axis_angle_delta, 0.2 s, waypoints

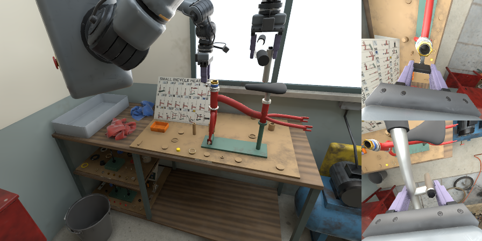R 515 -240 539, 0 0 -100, 64 -77 1, 61. L 479 36 394, 0 0 -100, -79 -62 0, 41. Base. Camera -79 -694 698, 42 75 -50, 85 -52 -6

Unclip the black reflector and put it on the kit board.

right position: 0.1 0.1 0.2; rotation: 0.73 0.59 -0.34 0.4; gripper: 5.1
left position: 0.0 0.0 2.5; rotation: 0.00 -0.01 -1.00 13.8; gripper: 3.1
base: 0.0 0.0 0.0
